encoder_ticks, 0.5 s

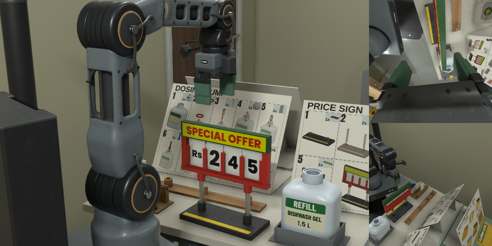R joints -15 -8 105 0 83 89, 380 88 354, 0 0 -100, 96 28 0, 94. Torso joints 489. Camera -455 -869 663, 59 76 -29, 79 -62 -2
1873,1960,3241,2047,2993,3062,94,489

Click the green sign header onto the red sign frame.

done
